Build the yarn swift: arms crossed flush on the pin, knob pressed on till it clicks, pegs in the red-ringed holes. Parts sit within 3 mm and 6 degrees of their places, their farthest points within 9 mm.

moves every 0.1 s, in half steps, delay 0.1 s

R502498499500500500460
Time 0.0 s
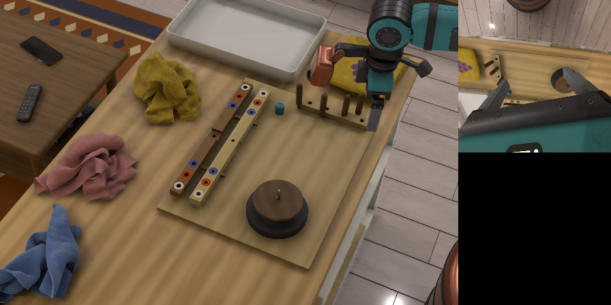C549 R583775517500600500489500401110

R493502504501496502460
R477508515500490506460
R452516528501478512460
R429526543500468516478
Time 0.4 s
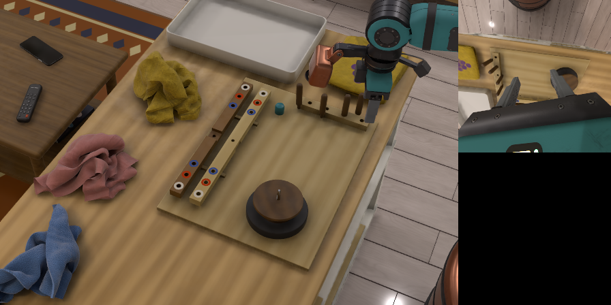C549 R582776517499600500491500400052

R411532552500460521500
R401536556498456523500
R396538560497456526500
R396538558495454526500
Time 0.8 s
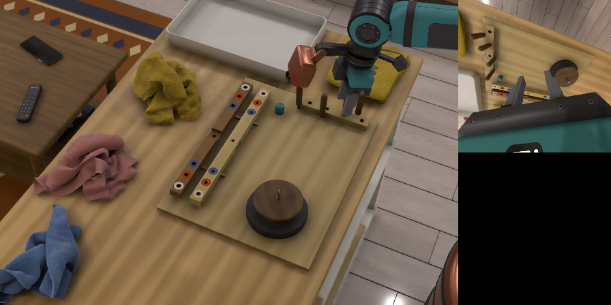C549 R568781525489599498511500401040

R396538558495454526500
R396538558492454525500
R398536557492454525500
R398536557490456524500
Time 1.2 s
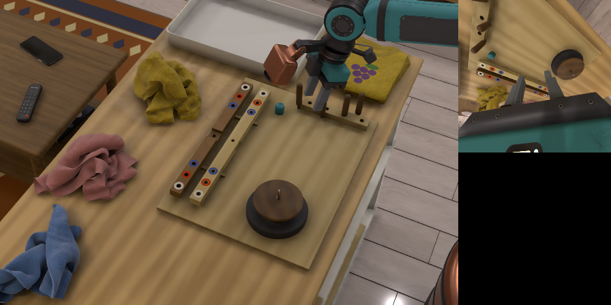C549 R552787534477597491535499406040

R397536555488456524500
R397536555487454522500
R398538553486454523500
R398538553485454521500
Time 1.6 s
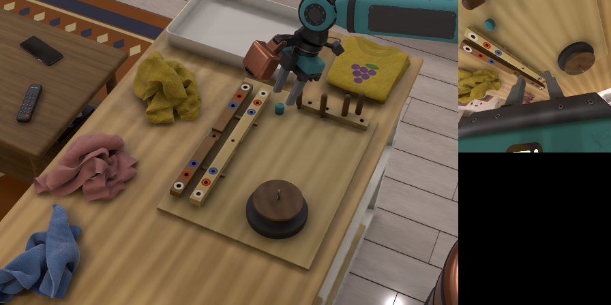C549 R537793543470593479556500417040

R400540552483454519500
R400542552483454519500
R400552551482454517500
R401560548480456516500
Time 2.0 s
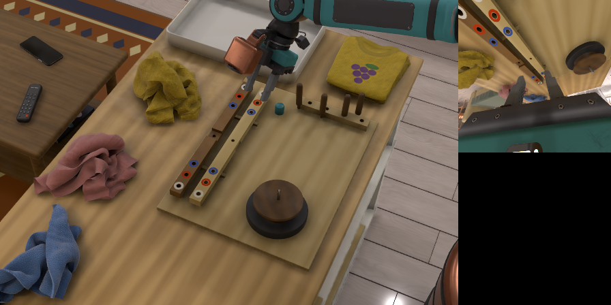C549 R521799551468587463575500433040

R409570540481460514500
R423578530482466511500
R443574518488474508500
R463566508491482507500
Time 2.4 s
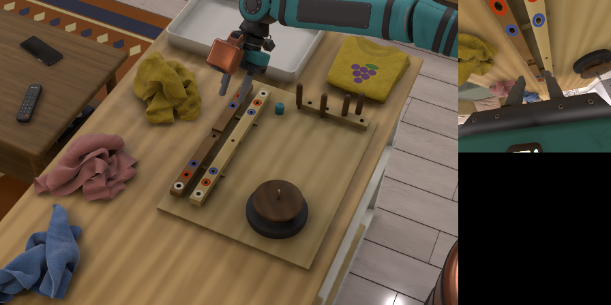C549 R508810558471581449587500450040

R477552500
R489536497
R495522497
hold
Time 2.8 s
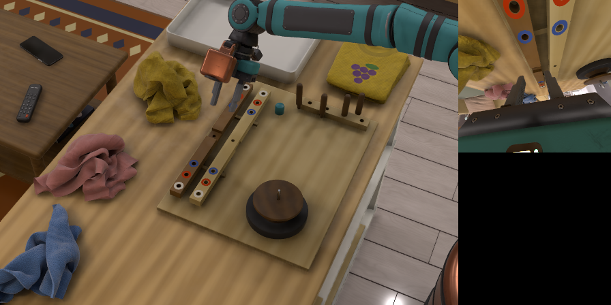C549 R504819558473579445590500456040

hold
R501500498
R501498498
hold
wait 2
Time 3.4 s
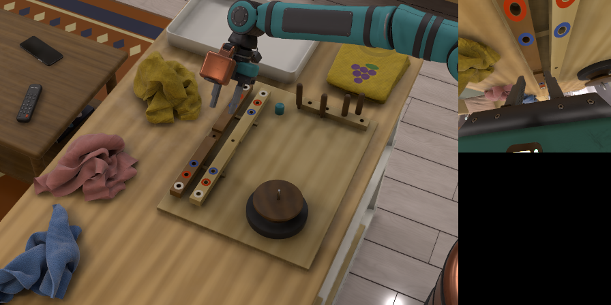C549 R504820558472579445590500456040

hold
R503494497
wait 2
R501510489
R499528482500498500500
R497546474
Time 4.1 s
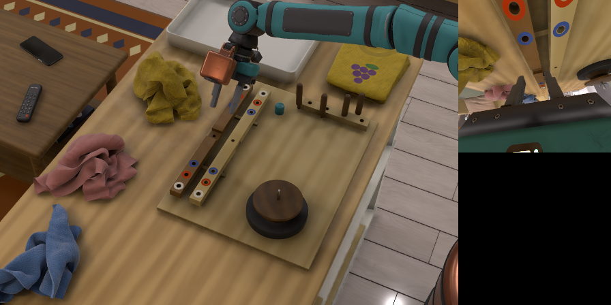C549 R504820558472579445590500456040

R495554474
R494548477
R495536483
R499522488
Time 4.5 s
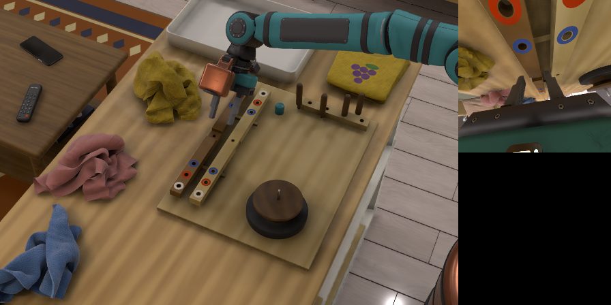C549 R503827555473579445590500456040

hold
hold
R501498498500500500460
hold
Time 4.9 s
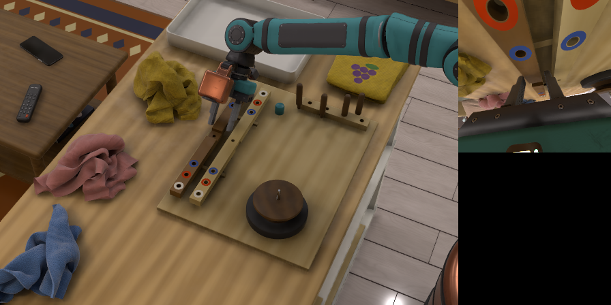C549 R502830553473579444590500456040

hold
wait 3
R501474498
R503450495
R514420477500498500500
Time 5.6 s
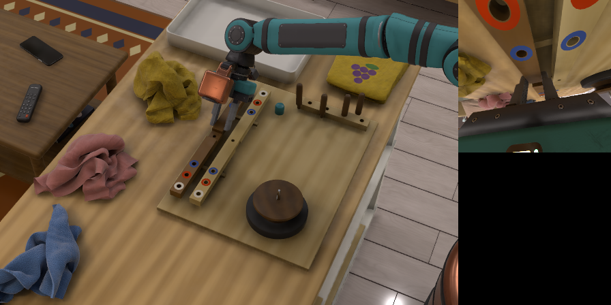C549 R502830553473579444590500456028

R530404452
R553410421500494500500
R569426396500492500500
R579446381500490500500
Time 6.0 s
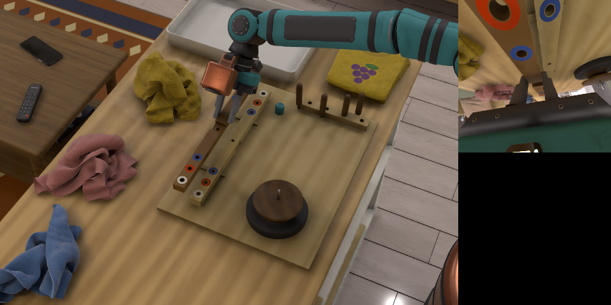C549 R505818548474579444590500457028

R583458373500490500500
R585464371500490500500
R586464370498490501500
R586466370498490501500
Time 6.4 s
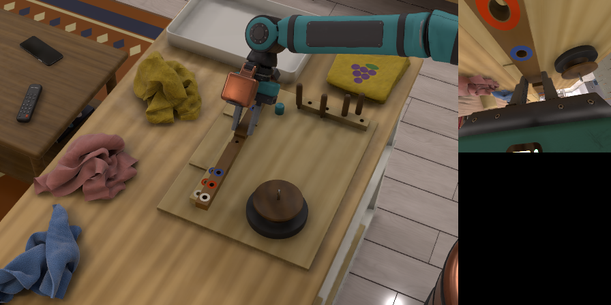C549 R517811530476579443592500462028

R585466373498490501500
R579472381500492500500
R571478391500492500500
R560490411
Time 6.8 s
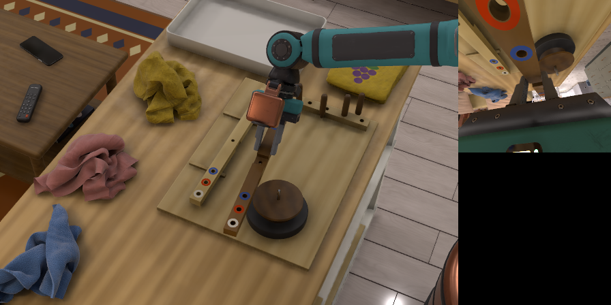C549 R529806511479579442594500466028

R547500431498494499500
R531506456
R518510474
R511508487
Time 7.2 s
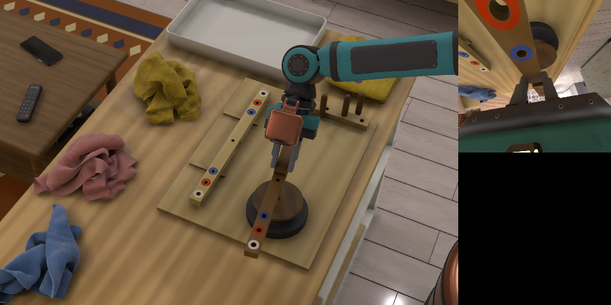C549 R537806499481579441595500469028

R507506494
R503502497
hold
hold
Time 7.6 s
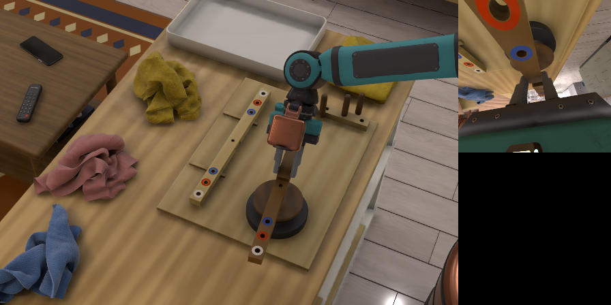C549 R538808497481578441595500470028

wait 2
R500504500
R499512502
R499522502
R500530500
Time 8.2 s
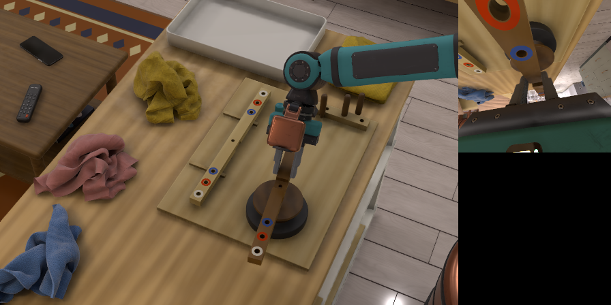C549 R538808497481578441595500470028

R502534499
R502538499
R502536499
R502530499
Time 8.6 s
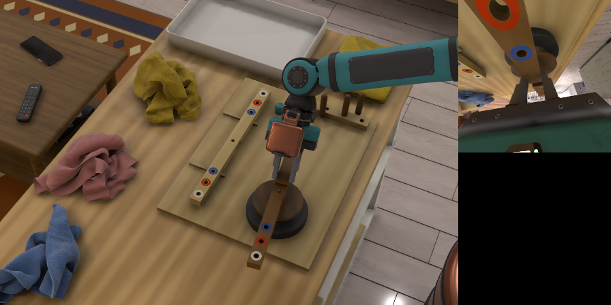C549 R538814497482578441595500470028

hold
hold
hold
hold
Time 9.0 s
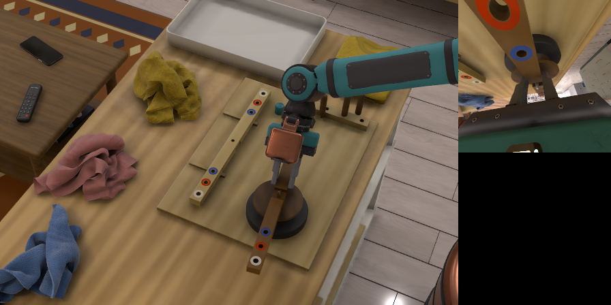C549 R538818497481578441595500470028

hold
hold
R502498499501498502514
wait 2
R502498499500500500500
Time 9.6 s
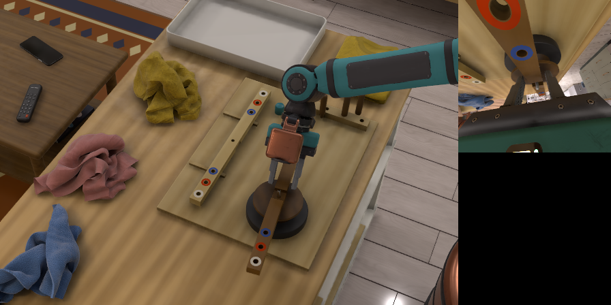C549 R538818497481578441595500470042

R503486503
R505466511
R501446533500502500508
R491436565500504500500
